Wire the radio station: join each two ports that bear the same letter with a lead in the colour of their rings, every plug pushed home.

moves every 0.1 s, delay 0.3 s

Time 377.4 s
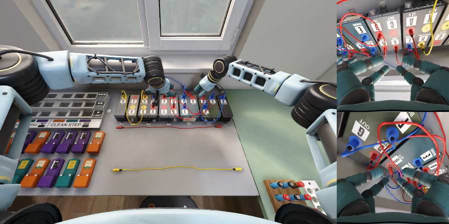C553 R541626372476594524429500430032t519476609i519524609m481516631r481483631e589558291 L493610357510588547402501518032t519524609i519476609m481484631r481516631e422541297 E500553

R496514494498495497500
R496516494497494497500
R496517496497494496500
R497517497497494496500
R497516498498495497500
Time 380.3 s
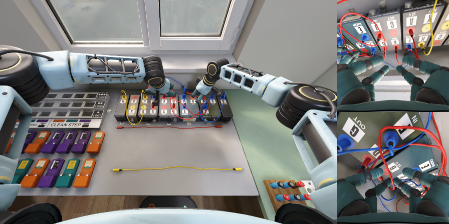C553 R539632370480597516438500421032t519476609i519524609m481507630r481493630e583562294 L493610357510588547402501518032t519524609i519476609m481484631r481516631e422541297 E500553

R499456499e501479501
R500456497e503480500
R500457494
R500456492
R501457488
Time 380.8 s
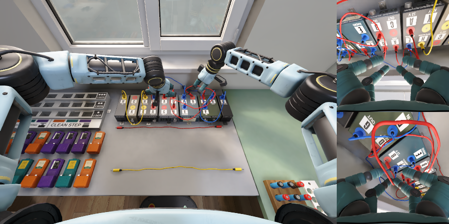C553 R539615371480597516438500421032t519476609i519524609m481507630r481493630e585554294 L493610357510588547402501518032t519524609i519476609m481484631r481516631e422541297 E500553

R502459484
R503463479
R504467474
R505472468e523487485
R506479463e526490482
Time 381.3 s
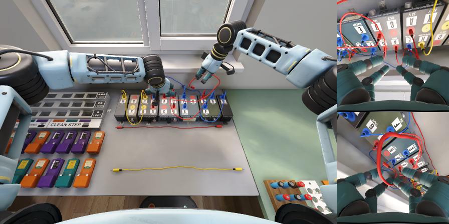C553 R539598367480597516438500421032t519476609i519524609m481507630r481493630e588547292 L493610357510588547402501518032t519524609i519476609m481484631r481516631e422541297 E500553

R507486459e528492479
R508493457
R509500457
R509504457
R510508458
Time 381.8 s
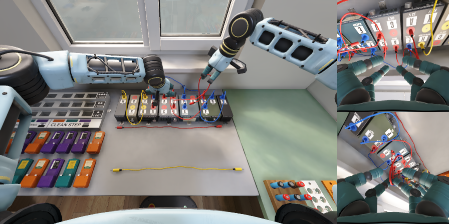C553 R542588355480597517438501422032t519476609i519524609m481507630r481493630e598542286 L493610357510588547402501518032t519524609i519476609m481484631r481516631e422541297 E500553

R511510458
R511513460
R512516461
R512519462
R512522463
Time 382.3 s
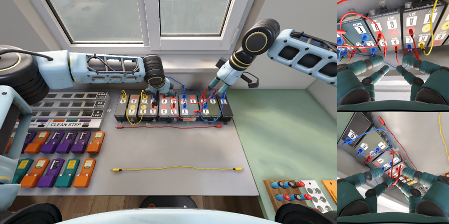C553 R546590338480597517438501422032t519476609i519524609m481507630r481493630e609543275 L493609358510588547402501518032t519524609i519476609m481484631r481516631e422541297 E500553

R512524465
R511526467
R510529470
R508531472
R506534475
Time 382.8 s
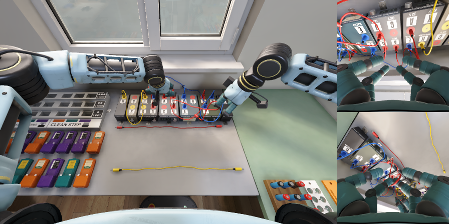C553 R551599324480597517438501422032t519476609i519524609m481507630r481493630e618547264 L493609358510588547402501518032t519524609i519476609m481484631r481516631e422541297 E500553

R503536477e507507486
R498537480e503506493
R494538482
R489537485
R484537487
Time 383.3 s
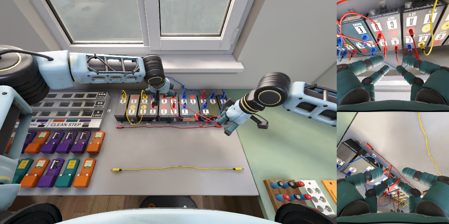C553 R554612314480597516438500421032t519476609i519524609m481507630r481493630e622551256 L493610358510588547402501518032t519524609i519476609m481484631r481516631e422541297 E500553

R480535489
R476534490
R473532492
R471531493
R470529495
